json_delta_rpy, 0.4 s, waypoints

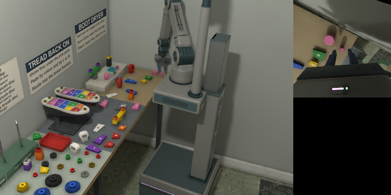R 325 -318 62, 0 0 -100, -83 -56 0, 37. Base. Camera -484 1774 1174, 35 -78 -52, -91 -42 3

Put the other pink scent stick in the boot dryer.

{"arm": {"position": {"x": -0.4, "y": 1.2, "z": -18.2}, "grip": 0.27}}
